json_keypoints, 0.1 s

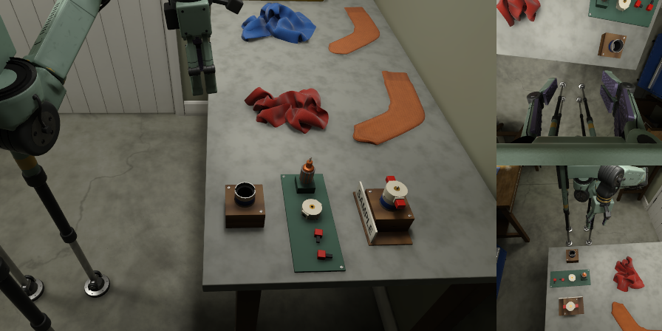R 582 39 256, 8 -7 -99, 12 -99 8, 75. Base. Camera 621 -600 683, 6 68 -73, 100 -5 4
{"arm": {"points": [572.5, 46.9, 374.8, 576.5, 85.6, 251.8, 587.8, -8.5, 259.3]}, "base": [0.0, 0.0, 0.000]}

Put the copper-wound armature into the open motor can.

{"arm": {"points": [619.6, 32.6, 358.8, 626.8, 54.6, 237.3, 628.6, -5.1, 241.4]}}
